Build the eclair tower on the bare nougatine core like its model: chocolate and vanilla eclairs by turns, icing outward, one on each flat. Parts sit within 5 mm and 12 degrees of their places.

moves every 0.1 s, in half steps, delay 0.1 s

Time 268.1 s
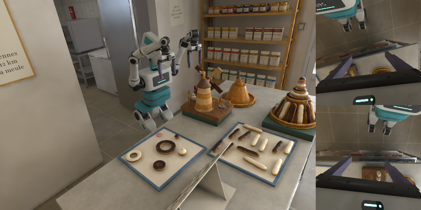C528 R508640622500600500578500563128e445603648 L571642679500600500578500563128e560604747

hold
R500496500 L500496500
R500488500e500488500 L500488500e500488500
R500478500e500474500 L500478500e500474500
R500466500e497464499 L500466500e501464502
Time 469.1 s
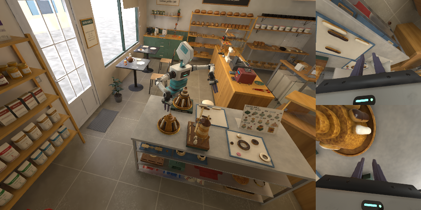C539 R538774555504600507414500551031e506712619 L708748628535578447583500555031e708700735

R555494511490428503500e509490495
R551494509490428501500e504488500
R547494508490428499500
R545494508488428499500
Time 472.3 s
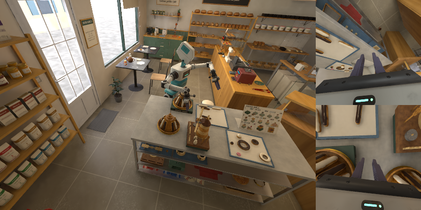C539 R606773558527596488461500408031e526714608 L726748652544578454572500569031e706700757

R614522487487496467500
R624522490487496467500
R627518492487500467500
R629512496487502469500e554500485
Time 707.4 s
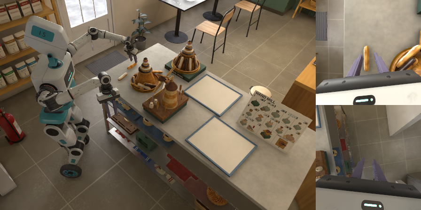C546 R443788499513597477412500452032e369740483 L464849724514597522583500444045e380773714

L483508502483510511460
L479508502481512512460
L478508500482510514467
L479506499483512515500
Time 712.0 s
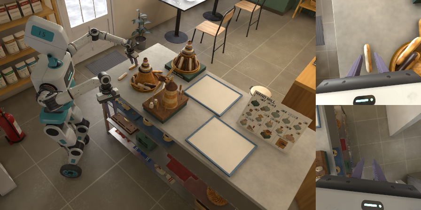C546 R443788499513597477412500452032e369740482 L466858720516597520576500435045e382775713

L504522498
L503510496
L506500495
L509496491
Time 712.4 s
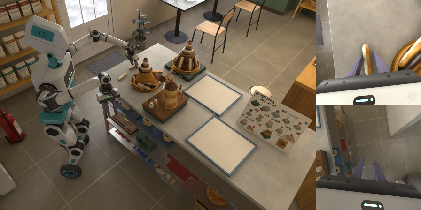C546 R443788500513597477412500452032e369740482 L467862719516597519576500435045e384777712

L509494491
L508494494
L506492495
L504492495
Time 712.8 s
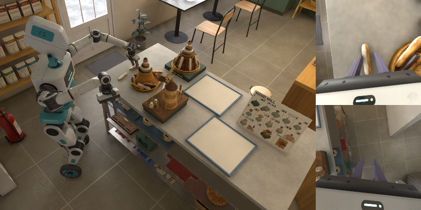C546 R443788499513597477412500452032e369740482 L469861718516597519576500435045e385776710

L506494495
L506496495
L504492495
L502484499
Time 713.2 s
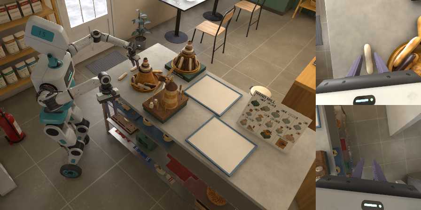C546 R443788499513597477412500452032e369740482 L470859716516597519576500435045e386776709

L499470503
L497460504
L496460502
L498468501
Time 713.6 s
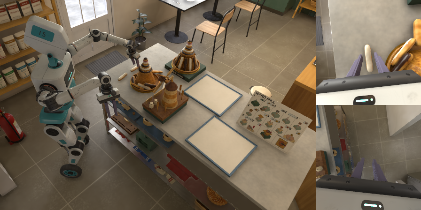C546 R443788500513597477412500452032e369740482 L470852717517597519576500435045e385773710

L498484501
hold
L500500500
hold
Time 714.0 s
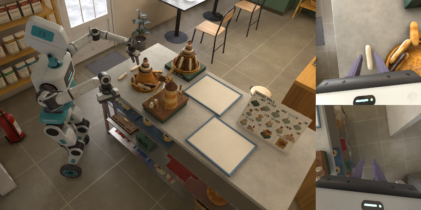C546 R443788500513597477412500452032e369740482 L469849717516597519576500435045e384772711

hold
hold
L495492478506512504492
L491482451511526508500
L488472428516538510500
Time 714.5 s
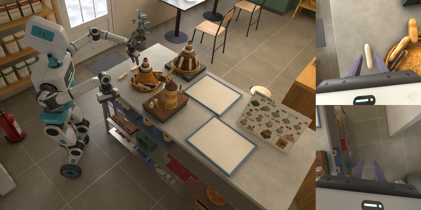C546 R443788500513597477412500452032e369740482 L468848712516596522570505428037e385771710

L483466414521546510500e507464483
L481464402525554510500
L482464395527558509500
L485472391530560505500
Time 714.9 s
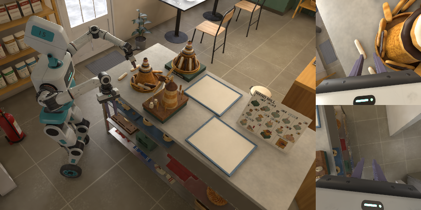C546 R443788499512597477412500452032e369740483 L464840691520592532536524410037e387763705

L488482387530560502500
L490492384530560501500e529474451
L494500382528560497500e532474443
L495508379527558495500
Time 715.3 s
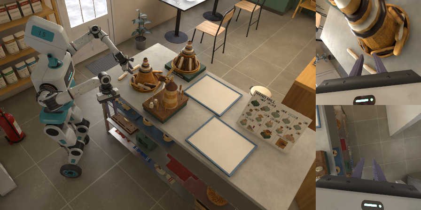C546 R443788500513597477412500452032e369740483 L462837666538584540494545411037e393757695

L496512381524558494500
L501520392521552494500
L505526412519546493500
L510534445513534495500
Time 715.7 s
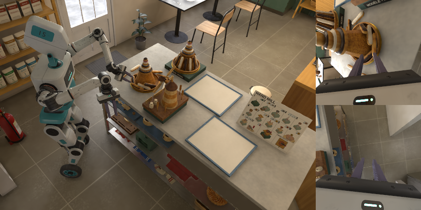C546 R443788499513597477412500452032e369740482 L462841643557574535465561429037e400757681

L515536477507520496500e512512480
L511524495503510496500
hold
hold
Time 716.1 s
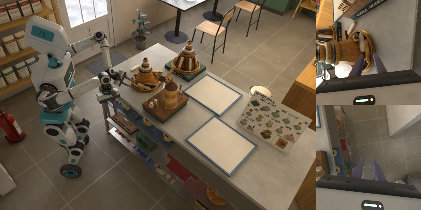C546 R443788499513597477412500452032e369740482 L464846640562572532459564435037e402759678

hold
hold
L506510508501500502500
L513520516e503524514
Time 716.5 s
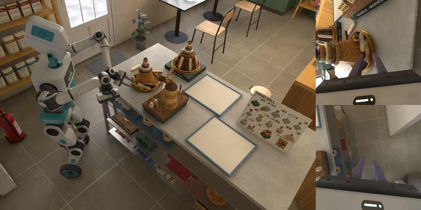C546 R443788499513597477412500452032e369740482 L465847640562572532459564435037e402759679

L514522518e503532519
L510520515e502528517
L508518512
L508516512
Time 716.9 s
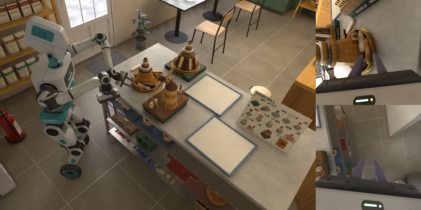C546 R443788500513597477412500452032e369740483 L467851644561572532459564435037e402765682

L507512510
L505508506500500500496
L502506504
hold
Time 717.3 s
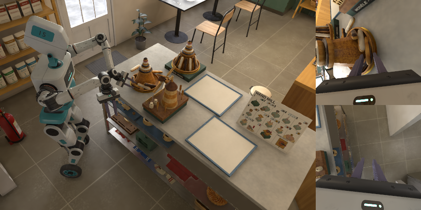C546 R443788500513597477412500452032e369740483 L468854645561572532459564435037e402766683

hold
hold
L500500500500500500496
hold
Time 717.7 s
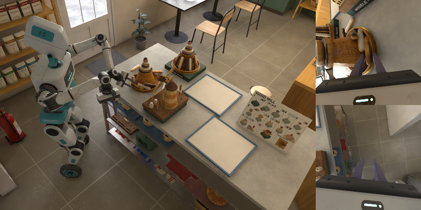C546 R443788499513597477412500452032e369740483 L468854645561572532459564435029e402766683

L500500500500500500496
hold
L500500500500500500496
hold
hold
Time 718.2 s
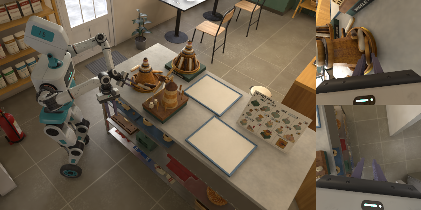C546 R443788499513597477412500452032e369740483 L468854645561572532459564435023e402766683

L500500500500500500496
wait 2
L499498498500500500496
L498496496
L496494493
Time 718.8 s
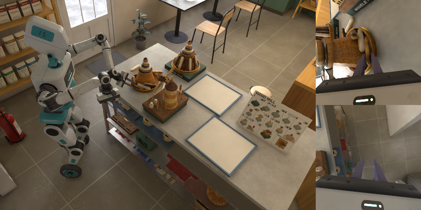C546 R443788500513597477412500452032e369740483 L468854645561572532459564435022e402766683

L493492490
L491490487
L489486483
L488484481500500500496
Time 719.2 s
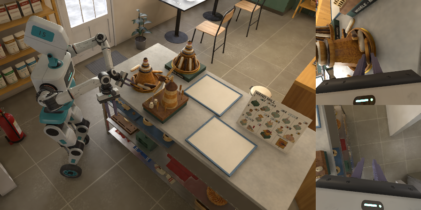C546 R443788500513597477412500452032e369740483 L466851642561572532459564435021e402765681

L487484480
L484482477
L482480473
L488486481
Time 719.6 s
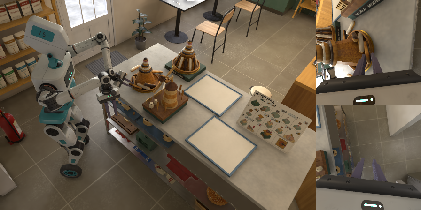C546 R443788500513597477412500452032e369740483 L463847637562572533459564435021e403763679

hold
hold
hold
hold
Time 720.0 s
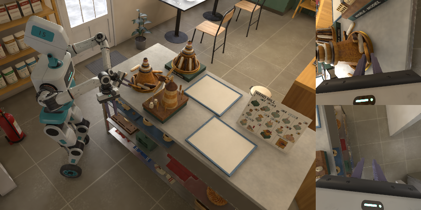C546 R443788500513597477412500452032e369740483 L462847637561572533459564435020e403762678

L498496501
L496492502
L496488502
L494484501
L489480501
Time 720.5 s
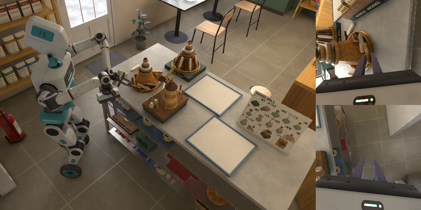C546 R443788500513597477412500452032e369740483 L462845637561572532459564435020e402761679

L487476502
L488474504
L490476503
L489476501
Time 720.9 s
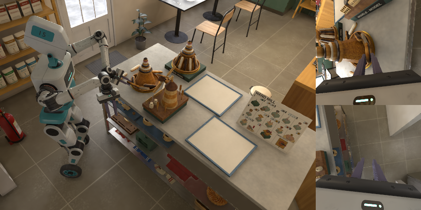C546 R443788500513597477412500452032e369740483 L459840637561572532459564435020e400758681

L489480501
L494488501
hold
hold
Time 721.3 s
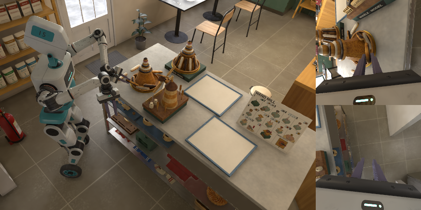C546 R443788500513597477412500452032e369740483 L457836638561572532459564435020e399757682

hold
hold
L494486492e496484493
L486470489500498500500
L472462507500484500500
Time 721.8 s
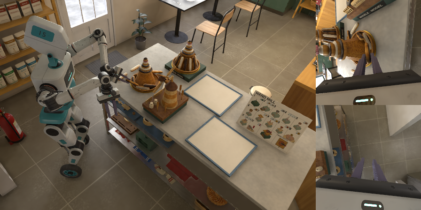C546 R443788500513597477412500452032e369740483 L457834636561572532459564435020e399754681

L464468536500466500500
L466486569502448499500
L473502592504438495500
L489512589512438492500
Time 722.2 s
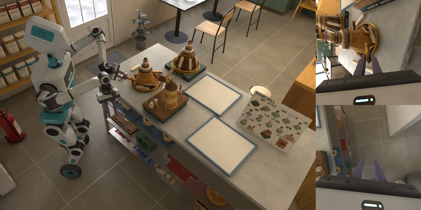C546 R443788499513597477412500452032e369740483 L450829647550571549480565426020e398753681

L506514578518440491500
L519516569518446486500
L526518570512454483500e517526480
L521520586494462476500e494514532
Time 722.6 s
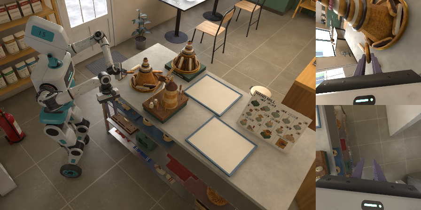C546 R443788499513597477412500452032e369740482 L452832664528561574517572433020e403759675

L511520600477470469500
L499520608466476464500
L492518607461480459500
L486518606461482455500
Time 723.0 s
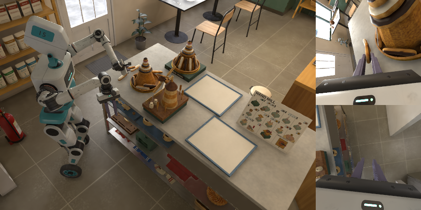C546 R443788500513597477412500452032e369740483 L453837686527568568548551429020e391761699

L486518604461482455500
L485520602463482454500e368566616
L484518600465482453500e358584597
L482520597471482456500e363578570
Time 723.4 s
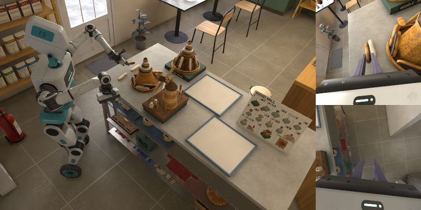C546 R443788500513597477412500452032e369740482 L451841708545573551568509428020e363774725

L484522587476484461500e379560544
L488528564482488469500
L490532543487492480500
L496532522493496490500
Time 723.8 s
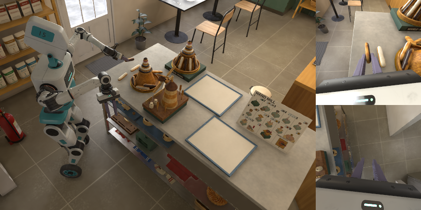C546 R443788500513597477412500452032e369741483 L448847724559568544574478436020e343784731

L498530505
L499524498
L499522498
L502532495
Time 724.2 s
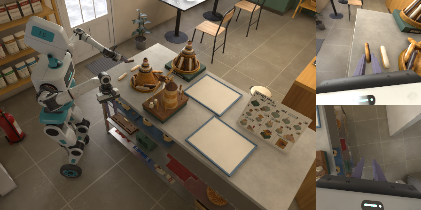C546 R443788499513597477412500452032e369741483 L447852726560567543574474437020e344785731

L502542490
L502534490
Re502500499 L502518495e508508498
hold
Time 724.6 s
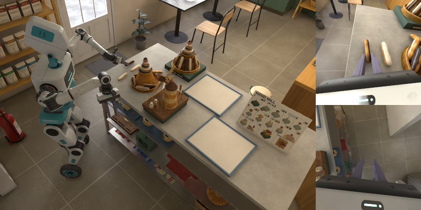C546 R443788499513597477412500452032e369741483 L448859724560567543574474437020e348785730

L498504501
hold
L500500500
L500500500500500500510
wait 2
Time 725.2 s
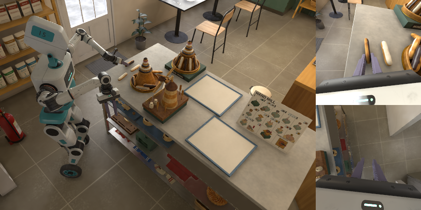C546 R443788500513597477412500452032e369741482 L448860724560567543574474437020e347785730

hold
hold
hold
L500498500500500500515
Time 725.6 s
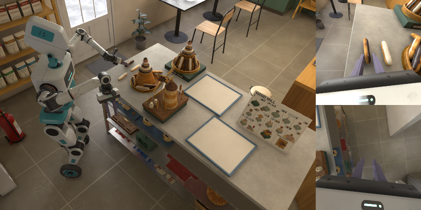C546 R443788499513597477412500452032e369741482 L448860724560567543574474437030e347785730

L500496500
hold
hold
hold
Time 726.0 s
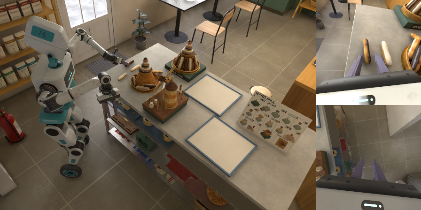C546 R443788499513597477412500452032e369741482 L448859724560567543574474437045e347785730

L498498501
L498498505499500503500
L505502515495502516500
L514508524489504532500
L520508526487506540500
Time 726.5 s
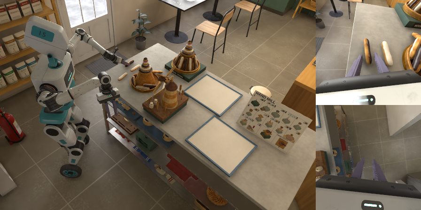C546 R443788499513597477412500452032e369741482 L448860727554573541575479437045e349784730

L518508527487506540500
L516506528485502541500
L513506525486500539500
L507504514492502524500
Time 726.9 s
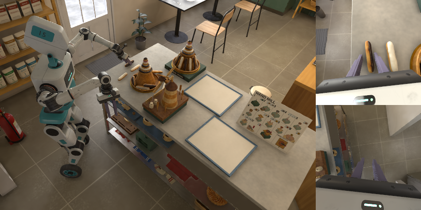C546 R443788500513597477412500452032e369741482 L452861733530590531577496437045e363781725

L497502508
L490498507500500500500
L488496508
L492494506
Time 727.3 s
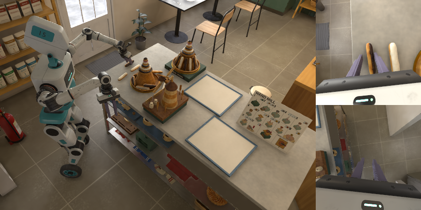C546 R443788499513597477412500452032e369741482 L452861735524593529577500436045e363781725

L494494505
L494492505
L494492505
L494494505
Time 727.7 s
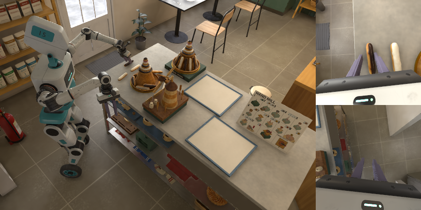C546 R443788499513597477412500452032e369741482 L450860736524593529577500436045e361781726

L494496505
L497492504
L498484501
L501470497
